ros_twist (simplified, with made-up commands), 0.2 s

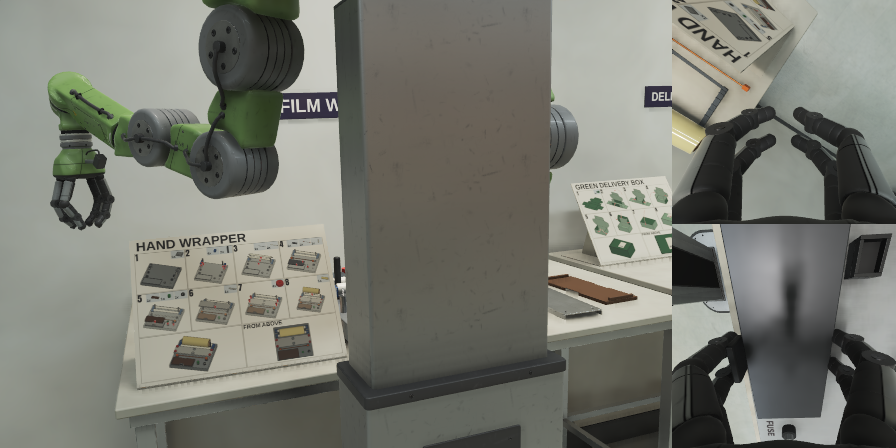R 358 -168 71, -4 2 -100, 100 -1 -4, 102, tips 19 -59 147, 18 59 147, -18 59 147, -18 -58 147. L 502 493 312, 0 0 -100, -56 83 0, 19, tips 18 17 146, 18 -17 146, -18 -17 146, -18 17 146. Base. Camera -736 344 462, 94 -30 -15, -31 -95 -4

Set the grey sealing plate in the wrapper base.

right_twist: {linear: {x: -0.005, y: 0.004, z: -0.009}, angular: {x: -0.05, y: -0.09, z: 0.00}}
right_gripper: {position: 0.087}
right_thumb: {thumb_x: 0.000, thumb_y: 0.000, thumb_z: 0.000}
right_index: {index_x: 0.000, index_y: 0.000, index_z: 0.000}
right_middle: {middle_x: 0.000, middle_y: 0.000, middle_z: 0.000}
right_ring: {ring_x: 0.000, ring_y: 0.000, ring_z: 0.000}
left_twist: {linear: {x: 0.000, y: 0.000, z: 0.000}, angular: {x: 0.00, y: 0.00, z: 0.00}}
left_gripper: {position: 0.019}
left_thumb: {thumb_x: 0.000, thumb_y: 0.000, thumb_z: 0.000}
left_index: {index_x: 0.000, index_y: 0.000, index_z: 0.000}
left_middle: {middle_x: 0.000, middle_y: 0.000, middle_z: 0.000}
left_ring: {ring_x: 0.000, ring_y: 0.000, ring_z: 0.000}
cmd_vel: {linear: {x: 0.000, y: 0.000}, angular: {z: 0.00}}
